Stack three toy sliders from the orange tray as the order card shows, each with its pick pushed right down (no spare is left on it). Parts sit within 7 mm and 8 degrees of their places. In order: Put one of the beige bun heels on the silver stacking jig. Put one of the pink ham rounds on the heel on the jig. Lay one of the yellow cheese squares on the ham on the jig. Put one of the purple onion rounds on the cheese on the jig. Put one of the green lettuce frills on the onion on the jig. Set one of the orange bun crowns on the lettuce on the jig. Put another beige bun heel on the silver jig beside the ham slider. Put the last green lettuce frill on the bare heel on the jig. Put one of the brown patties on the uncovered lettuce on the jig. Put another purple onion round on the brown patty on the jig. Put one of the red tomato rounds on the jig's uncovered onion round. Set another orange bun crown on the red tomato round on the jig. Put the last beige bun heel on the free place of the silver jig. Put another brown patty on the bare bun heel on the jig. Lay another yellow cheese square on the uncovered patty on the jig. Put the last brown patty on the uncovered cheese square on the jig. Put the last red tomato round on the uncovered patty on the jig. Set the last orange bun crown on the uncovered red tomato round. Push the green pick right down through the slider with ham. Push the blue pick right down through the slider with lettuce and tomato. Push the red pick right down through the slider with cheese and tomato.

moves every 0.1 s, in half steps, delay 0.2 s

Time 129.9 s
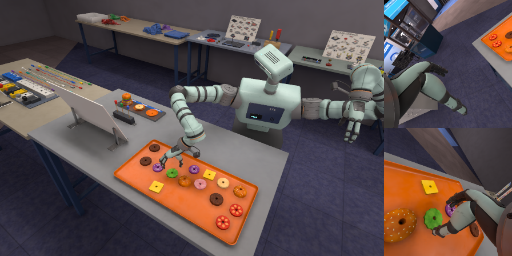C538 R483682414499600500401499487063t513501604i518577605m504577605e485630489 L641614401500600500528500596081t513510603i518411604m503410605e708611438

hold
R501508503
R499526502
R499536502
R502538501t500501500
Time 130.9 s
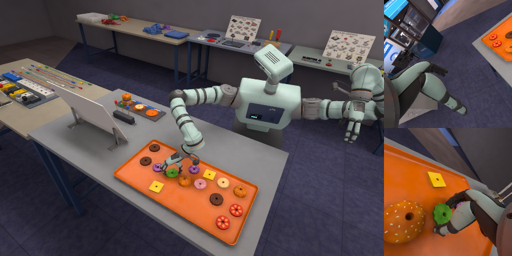C538 R483693414499600500401499487054t513505604i518573605m504572605e485636488 L641614400500600500528500596081t513510603i518411604m503410605e708611438

R499500502t500502500i500499500m499500500
Rt500505500i500499500
R499488502m500501500
R498468504i500498500m500499500
R492448518i500496500m500498500
R484436543500504500500
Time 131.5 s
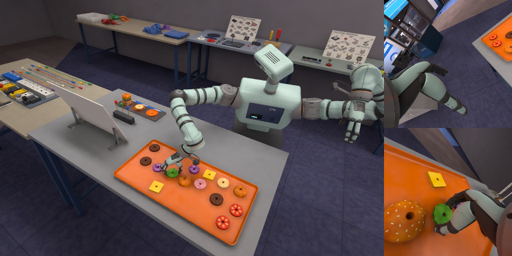C538 R483692414499600500401499487051t512507604i518571605m503571605e485635488 L641614400500600500528500596081t513510603i518411604m503410605e708611438

R471442568500512500500
R462458584500522500500
R458474593500528500500
R455484596503528499500
R455488596503530499500
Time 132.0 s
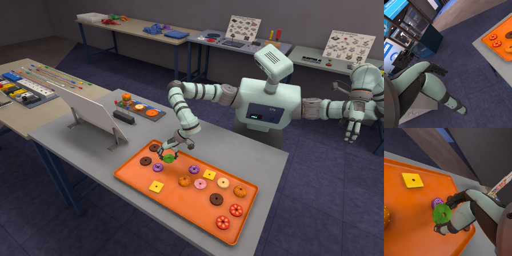C538 R477679427499600499400499496050t512507604i518570605m503570605e481628501 L641614401500600500528500596081t513510603i518411604m503410605e708611438

R456490599502530501500
R456490599502530501500
R456490599502530501500
R456490597501530498500
R456488597501530498500
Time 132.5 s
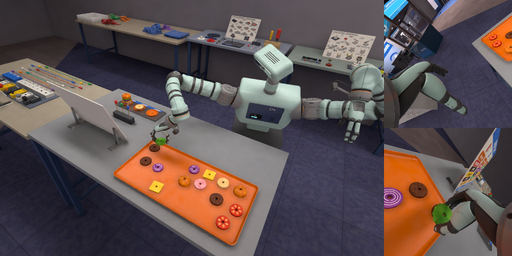C538 R463676456499600500403499526050t512507604i518570605m503570605e480624527 L641614400500600500528500596081t513510603i518411604m503410605e708611438

R456488597502530501500
R456490597502528501500
R456488597502528501500
R456488597502530501500t501505500
R456490597502530501500
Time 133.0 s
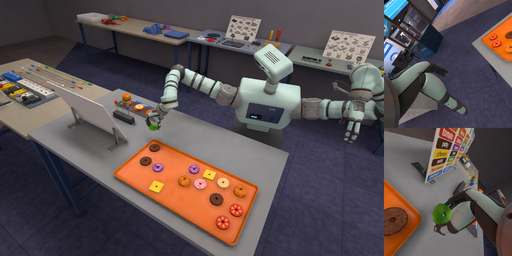C538 R452674480500600500413500549050t512507604i518570605m503570605e483623543 L641614400500600500528500596081t513510603i518411604m503410605e708611438

R459490596502528501500
R457488595500528500500
R456488597500530500500e523484527
R457488595502530501500e520482519
R455488594501528503500
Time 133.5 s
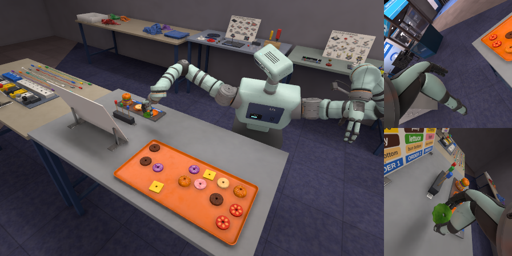C538 R440672506500600500430500571050t513507604i518570605m503570605e490621557 L641614400500600500528500596081t513510603i518411604m503410605e708611438

R455488594501528503500
R455488594502528501500
R454492593502526501500
R453494591500524500500e494512499
R461502577501516503500
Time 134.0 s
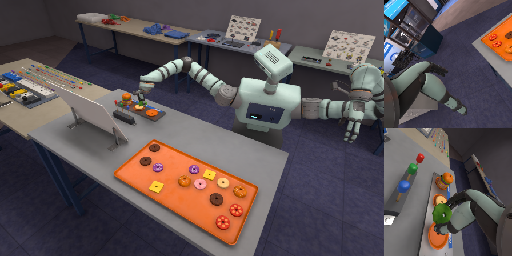C538 R427669533500600500452500588050t513507604i518570605m503570605e494618561 L641614401500600500528500596081t513510603i518411604m503410605e708611438

R474516552
R486518529
R496510509
R502502501
hold
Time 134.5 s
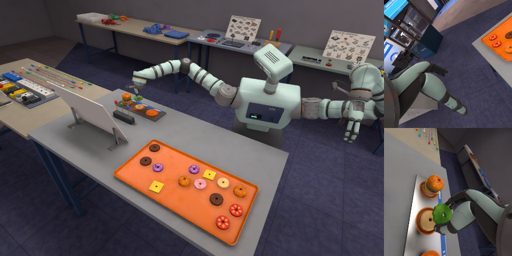C538 R417672550500600500463500593050t513507604i518570605m503570605e493620562 L641614401500600500528500596081t513510603i518411604m503410605e708611438

hold
R502518501
R502538501
R503542499
R503536499
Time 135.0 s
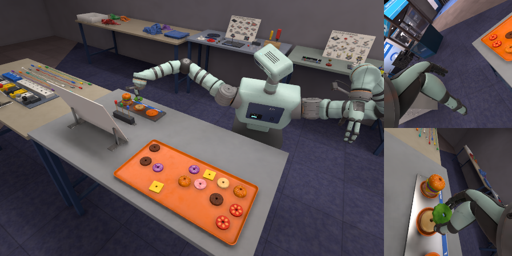C538 R417675550499600501463499593050t513507604i518570605m503570605e493621562 L641614400500600500528500596081t513510603i518411604m503410605e708611438

R502528501
R504520502498500499500t500503500i500498500e494514498
R504512502t500501500i500499500m500499500
R502506501t500499500i500501500m500501500
Rt500499500i500501500m500502500
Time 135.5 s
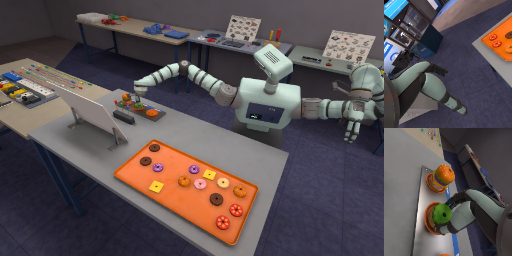C538 R417685550500600501463499593050t513507604i518570605m503570605e491624561 L641614400500600500528500596081t513510603i518411604m503410605e708611438

Rt500498500i500502500m500503500
Rt500497500i500503500m500503500
Rt500495500i500505500m500505500
hold
Rt500498500
R502482501
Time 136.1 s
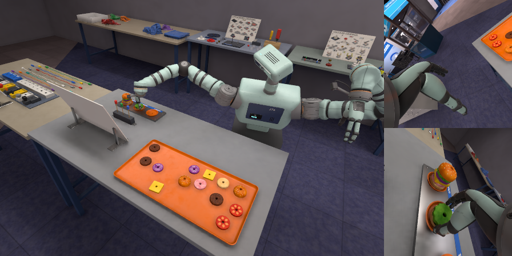C538 R417686550500600500463500593058t513503604i518574605m503574605e491625561 L641614400500600500528500596081t513510603i518411604m503410605e708611438

R504462502
R513450486500494500500
R525444463500488500500t500499500i500501500m500501500
R534456447500478500500i500502500m500502500e511488511
R537478440500470500500t500499500
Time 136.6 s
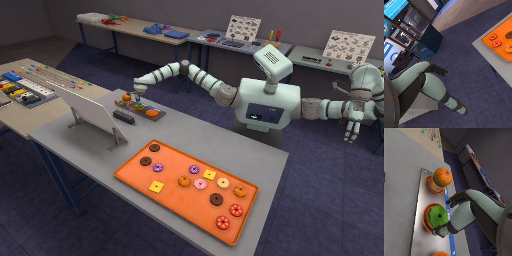C538 R418678547500600500460500592062t513501604i518577605m503577605e493621562 L641614401500600500528500596081t513510603i518411604m503410605e708611438

R538492438500466500500
R538498436500464500500
R536500435498462499500
R535500434499462497500e499506502
R535500434499464497500e494508498
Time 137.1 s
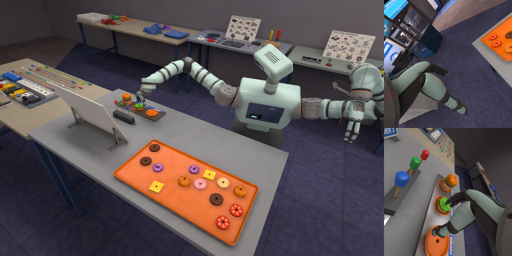C538 R427674532499600501437498578065t512500604i518578605m503579605e496620565 L641614400500600500528500596081t513510603i518411604m503410605e708611438

R533500434498464499500e492506492
R531500433498464499500e491506490
R529500432500464500500e488506486
R528498434500464500500e487506486
R528498434498464499500
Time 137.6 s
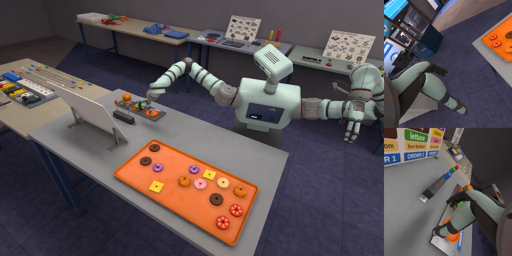C538 R436675513499600501414499551065t513500604i518578605m503579605e495621565 L641614400500600500528500596081t513510603i518411604m503410605e708611438

R526498433498464499500
R526500433498464499500
R526500433498464499500
R527498431498464499500
R526498433500464500500
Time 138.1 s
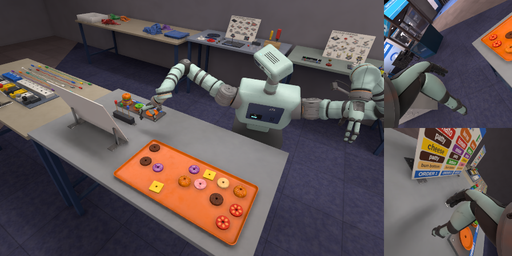C538 R443676494499600501402499519065t513500604i518578605m503579605e491622560 L641614400500600500528500596081t513510603i518411604m503410605e708611438

R526500433500464500500
R528500434498464499500
R528500434497464501500
R526502433497464501500
R526506433498464499500
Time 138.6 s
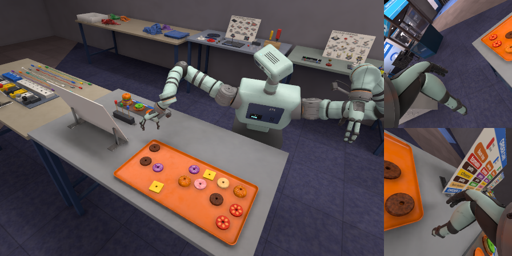C538 R450677474500600501401500484065t513500604i518578605m503579605e487622552 L641614400500600500528500596081t513510603i518411604m503410605e708611438

R523512440498476499500
R520520454498490499500
R512518472
R506508492
R502502501
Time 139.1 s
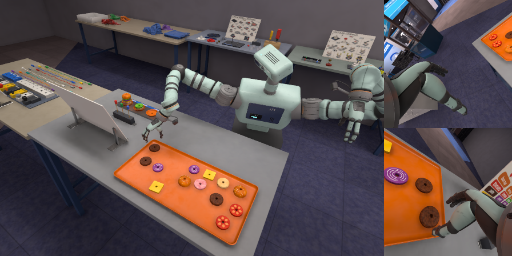C538 R457681456500600500409500459065t513500604i518578605m503579605e482624540 L641614400500600500528500596081t513510603i518411604m503410605e708611438

hold
hold
R501496503
hold
hold
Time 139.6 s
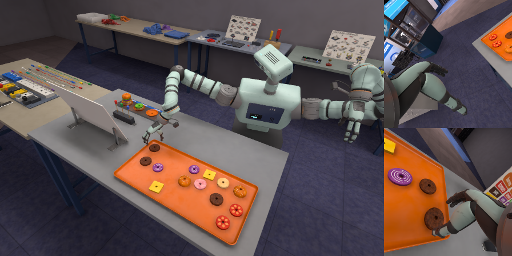C538 R457682456500600499409500459065t513500604i518578605m503579605e482624540 L641614400500600500528500596081t513510603i518411604m503410605e708611438

hold
R501496503
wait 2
R502512501t500502500i500499500m500499500
R502528501t500503500
R502534501502500501500t500505500i500498500m500498500
R502534501i500496500m500495500
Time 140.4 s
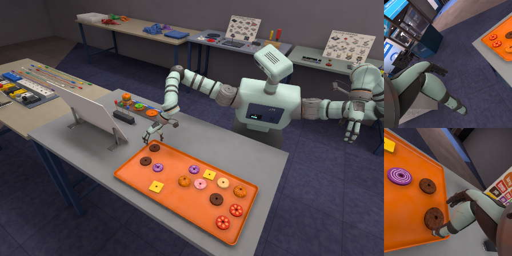C538 R457683456500600499409500460065t513501604i518578605m503579605e482624540 L641614400500600500528500596081t513510603i518411604m503410605e708611438

R502526501t500505500i500496500m500495500
R502516501t500505500i500496500m500495500
Ri500495500m500495500
R501500503t500501500i499500500m501500500
Rt500505500i500498500m500499500
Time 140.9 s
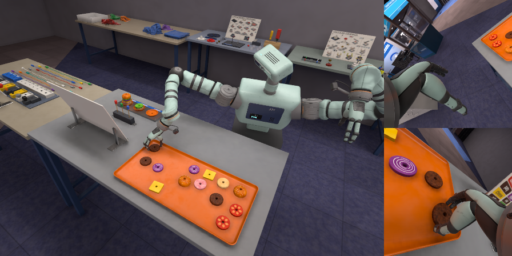C538 R457692456500600500409500460054t513507604i518574605m503573605e481625537 L641614400500600500528500596081t513510603i518411604m503410605e708611438

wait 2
Rm500498500
R502486501
R502468501
R497450516499504502500
R490438539499510502500e510496537
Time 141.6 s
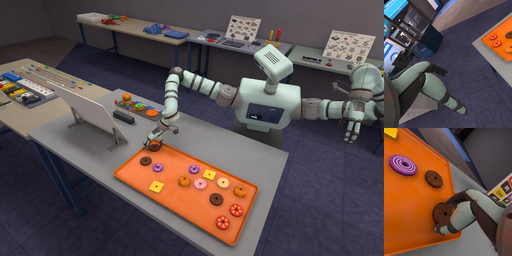C538 R457692456500600500409500460053t513507604i518573605m503573605e481625537 L641614400500600500528500596081t513510603i518411604m503410605e708611438

R482442558500520500500
R478460567500530500500
R476478570500534500500
R475486570501536498500
R475488570500538500500
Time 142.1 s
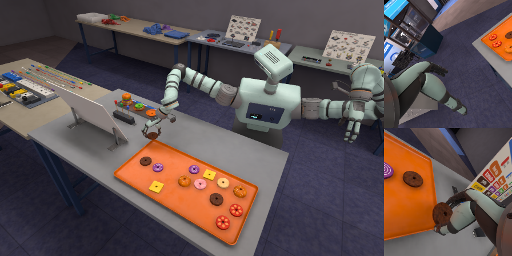C538 R453679467499600500404499473053t513507604i518573605m503573605e484623548 L641614401500600500528500596081t513510603i518411604m503410605e708611438

R476490570502538501500
R477492573502536501500e512500523
R476492570502536501500e512502523
R476492570502536501500e512498518
R476492570500538500500e512496518
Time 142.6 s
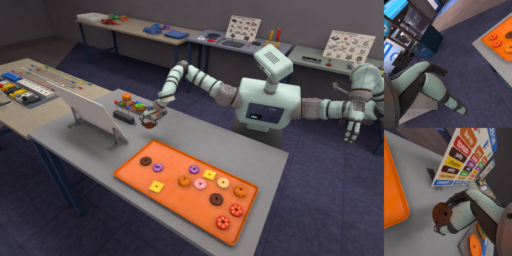C538 R446676486499600500400499508053t513507604i518573605m503573605e489622557 L641614400500600500528500596081t513510603i518411604m503410605e708611438

R476490570500538500500e513494516
R476490570502536501500e512494514
R476492570502536501500
R475492570502536501500
R475492570502536501500
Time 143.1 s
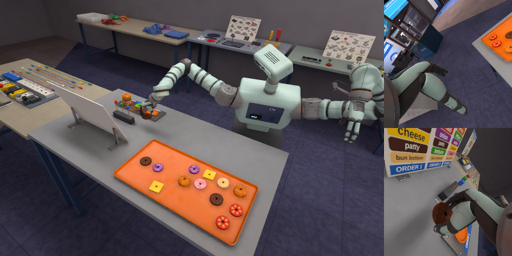C538 R438675507499600500411499545053t513507604i518573605m503573605e494621564 L641614400500600500528500596081t513510603i518411604m503410605e708611438

R473490569500536500500
R473490569500536500500e501500503
R471492568502536501500e498502499
R469492567501536503500e496500494
R469492567501536503500e494498489
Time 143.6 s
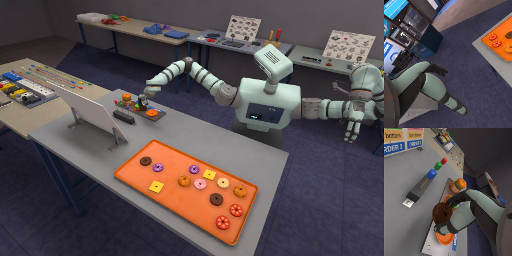C538 R431673525500600500429500571053t513507604i518573605m503573605e496620565 L641614400500600500528500596081t513510603i518411604m503410605e708611438

R467492566502536501500e489500485
R467496566502536501500
R470504559500526500500
R475514548502512501500
R485516530
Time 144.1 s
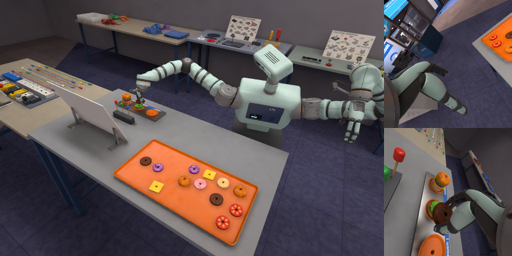C538 R421673543500600501458500591053t513507604i518573605m503573605e494620563 L641614400500600500528500596081t513510603i518411604m503410605e708611438

R496510514
R501504503499498502500
hold
hold
hold
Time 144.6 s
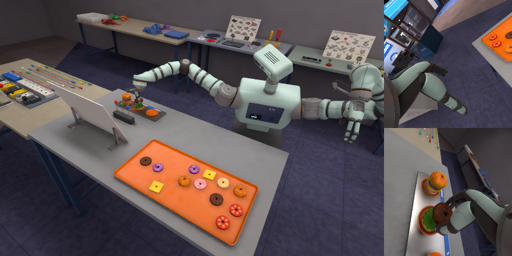C538 R417677550500600501463499593053t513507604i518573605m503573605e493622562 L641614400500600500528500596081t513510603i518411604m503410605e708611438

R502510501
R502524501
R502528501
R502524501t501503500m500499500e494514499
R502514501t500501500i500499500
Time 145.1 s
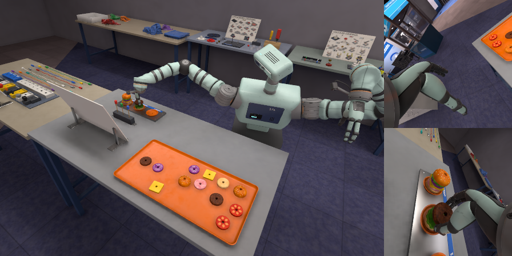C538 R417681550500600501463499593053t513507604i518573605m503573605e492622562 L641614400500600500528500596081t513510603i518411604m503410605e708611438

R503504503t500499500i500501500m500501500
R504500502t500499500i500502500m500502500
Rt500498500i500502500m500503500
Rt500497500i500503500m500503500
Rt500494500i500504500m500504500
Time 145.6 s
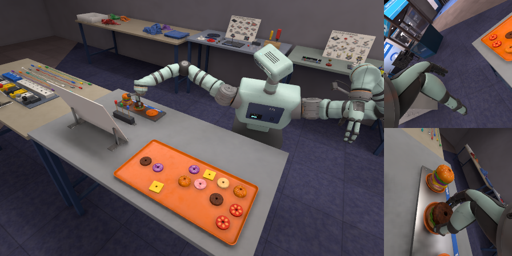C538 R417684550500600501463499593056t513506604i518575605m503574605e492624562 L641614400500600500528500596081t513510603i518411604m503410605e708611438

Ri500503500
R502494501t500497500
R502478501
R504458500
R517446477500496500500
R534444447500490500500t500502500i500499500m500498500
R546462424500480500500t500503500m500499500e507486503
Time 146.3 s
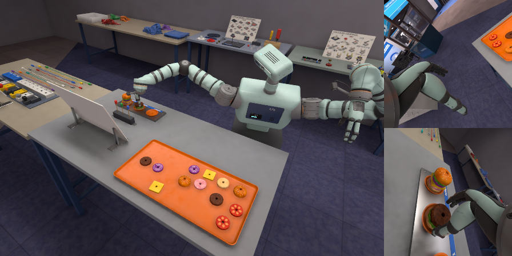C538 R417680550500600501463499593066t513500604i518579605m503579605e492623562 L641614400500600500528500596081t513510603i518411604m503410605e708611438

R552484409500472500500t500505500i500497500m500498500e504496502
R552496403500468500500t500501500i499500500m501500500e498498495
R551502402499466497500i500498500m500498500e491500485
R547502400499466497500t500499500i500499500e483502478
R544502397498466499500m500499500e478504469
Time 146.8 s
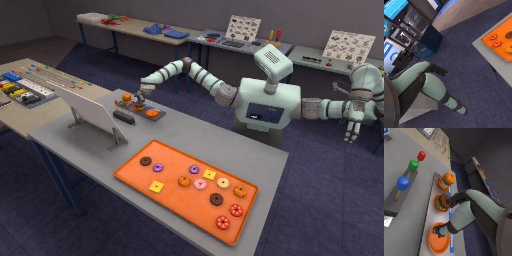C538 R429672529498600501445498583061t513504604i518577605m503577605e494619563 L641614400500600500528500596081t513510603i518411604m503410605e708611438

R540502395498466499500e473506460
R538504395498466499500e470508452
R538502395498466499500e471508446
R538502396500466500500e471510442
R535502398500468500500
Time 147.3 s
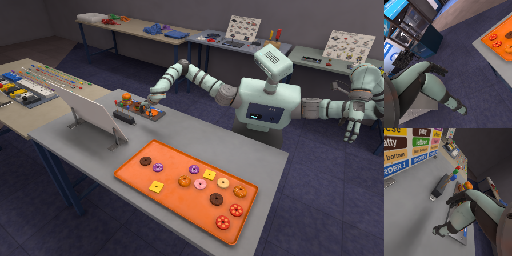C538 R441674497499600501419499559060t513503604i518576605m504576605e487621551 L641614400500600500528500596081t513510603i518411604m503410605e708611438

R535500398498468499500
R538502396498466499500
R536500396498466499500
R535500398498466499500
R535502398498466499500
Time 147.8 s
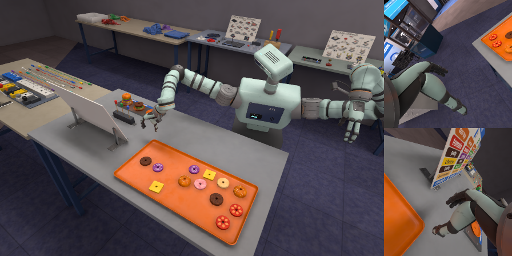C538 R449675471499600501406499533060t513503604i518576605m504576605e481623537 L641614400500600500528500596081t513510603i518411604m503410605e708611438

R535502398498466499500
R537500398497466501500
R537504398499468502500
R534508399499470502500
R526514418497480501500
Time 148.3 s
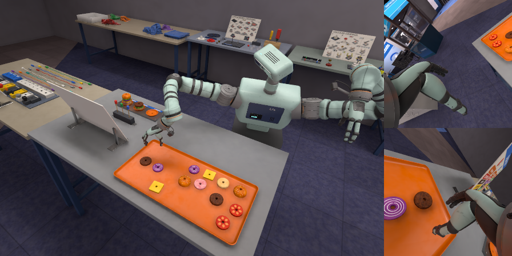C538 R459677442499600501400499501060t513503604i518576605m504576605e479628517 L641614400500600500528500596081t513510603i518411604m503410605e708611438

R520522443
R511518470
R504510491
hold
hold
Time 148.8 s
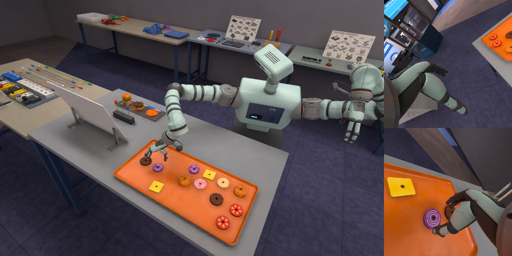C538 R465682422499600501401499487060t513503604i518576605m504576605e481632500 L641614400500600500528500596081t513510603i518411604m503410605e708611438

hold
hold
R501514503
R501530503
R502534501
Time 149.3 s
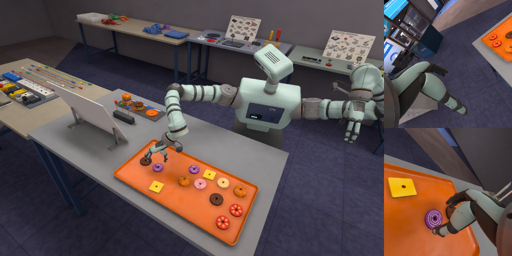C538 R465683422499600500401499487060t513503604i518576605m504576605e481633500 L641614400500600500528500596081t513510603i518411604m503410605e708611438

R502534501t500503500i500497500m500497500
R501526503t500505500i500495500m500495500
R501516503t500505500i500495500m500495500
Rt500505500i500495500m500495500
Rt500505500i500495500m500495500
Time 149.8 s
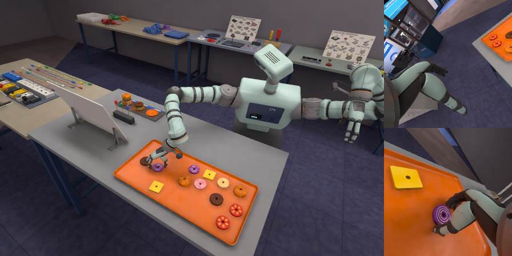C538 R465692422499600500401499487054t513506604i518572605m504572605e480637499 L641614400500600500528500596081t513510603i518411604m503410605e708611438

Rt500505500i500496500m500496500
Rt500502500i500499500m500499500
R501496503t500504500i500499500
R501478503t500505500i500498500m500499500
R499456506
R490438533500506500500t500505500i500497500
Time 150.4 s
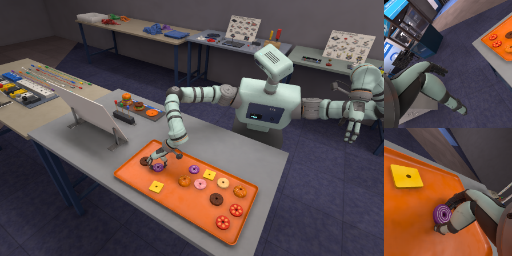C538 R465692422499600500401499487048t513508604i518569605m504569605e480637499 L641614400500600500528500596081t513510603i518411604m503410605e708611438

R481434564500512500500
R476450587500520500500
R469468602501528498500
R465482607501534498500
R465488607503534499500
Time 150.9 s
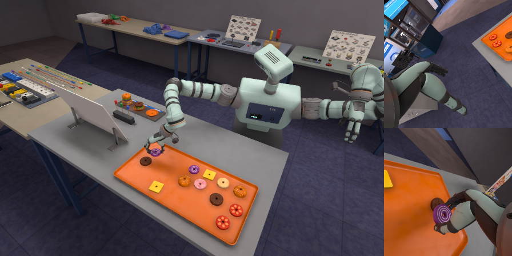C538 R461678436499600499400499498047t513509605i518569606m504569605e479630510 L641614401500600500528500596081t513510603i518411604m503410605e708611438

R467488608503534499500
R467488608502534501500
R466488610502534501500
R466490610501536498500
R466490610501536498500e519492562
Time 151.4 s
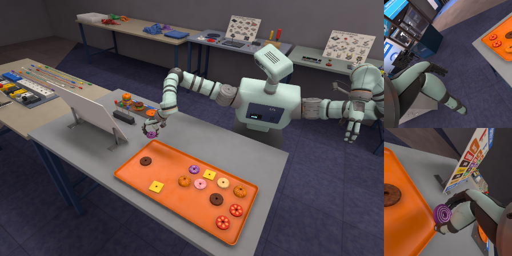C538 R451676465499600500405499530047t513509605i518569606m504569605e480624532 L641614400500600500528500596081t513510603i518411604m503410605e708611438

R467488608502534501500
R468488606502534501500
R467488608502534501500
R467488608502534501500
R467488608502534501500e523496538
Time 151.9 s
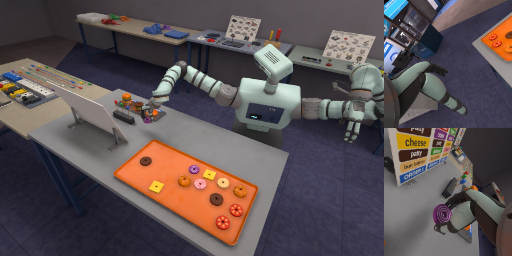C538 R440673498499600500421500562047t513509605i518569606m504569605e488620553 L641614400500600500528500596081t513510603i518411604m503410605e708611438

R463488606500534500500e519500532
R460490603500534500500e516498524
R459488602502532501500e511496515
R455488600502532501500e506500507
R450492601502532501500e498502499
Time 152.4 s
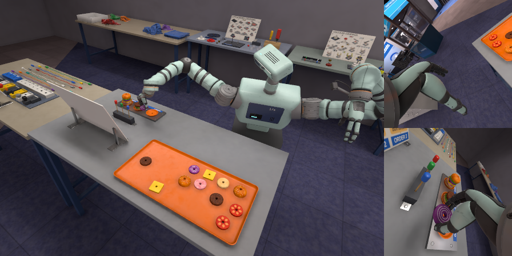C538 R429671527500600500445500584047t513509605i518569606m504569606e494619562 L641614400500600500528500596081t513510603i518411604m503410605e708611438

R451496594502528501500e492506492
R461504575501518503500e492508494
R474516552e494512498
R486514527e496510500
R499508506
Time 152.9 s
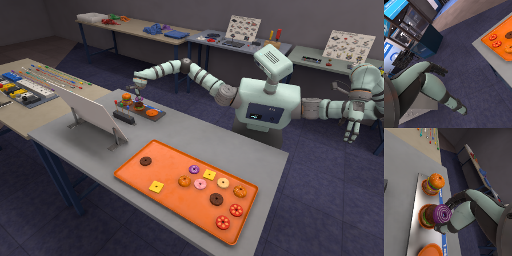C538 R418672549500600500464500593047t513509605i518569606m504569606e493621562 L641614401500600500528500596081t513510603i518411604m503410605e708611438

hold
hold
hold
hold
hold
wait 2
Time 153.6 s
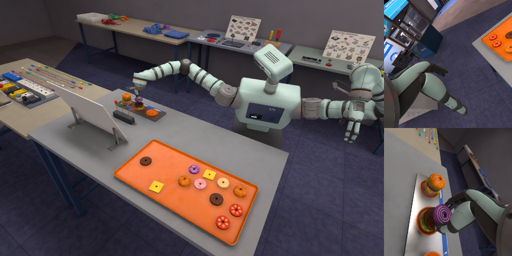C538 R417674550500600501463499593047t513509605i518569606m504569606e493622563 L641614400500600500528500596081t513510603i518411604m503410605e708611438

hold
R500512500
R500526500
R500526500
R501520503t501503500i499498500
R501512503t500501500i500499500m500499500
R504506502t500499500i500501500m500501500
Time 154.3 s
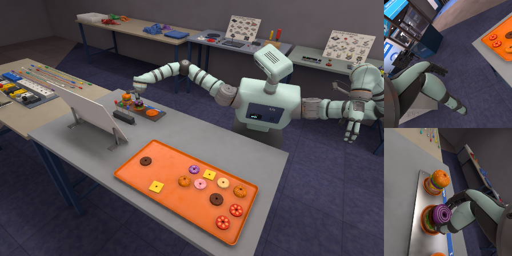C538 R417680550500600501463499593047t513509605i518569606m504569606e492623562 L641614400500600500528500596081t513510603i518411604m503410605e708611438

Rt500499500m500502500
R502498501t500498500i500502500m500503500
Rt500497500i500503500m500503500
Rt500495500i500506500m500505500
Rt500497500
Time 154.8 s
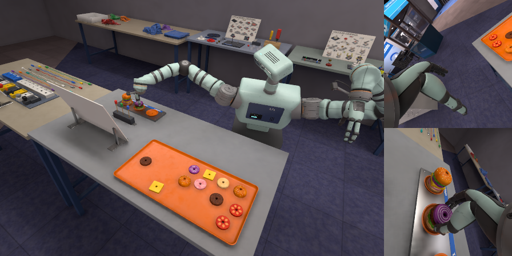C538 R417681550500600501463499593052t513506605i518571606m503572606e492624562 L641614400500600500528500596081t513510603i518411604m503410605e708611438

R504494502t500498500i500503500
R504478502
R505458498
R520448474500498500500
R536448446500494500500t500499500i500501500m500501500e506484501
